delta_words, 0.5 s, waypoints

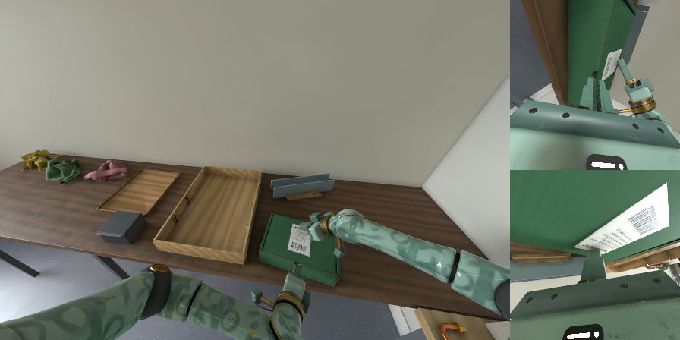R 190 576 404, -41 75 52, -78 1 -62, 0. L 131 577 239, 37 48 80, 20 -88 44, 8. Base. Head 8 37. Camera 672, 0 60 80, 100 0 0

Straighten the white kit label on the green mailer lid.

R down 2 near 1 tipaway 0 L left 44 down 38 away 26 tipnear 4 cw 9 tipleft 3 open 1 B500500500
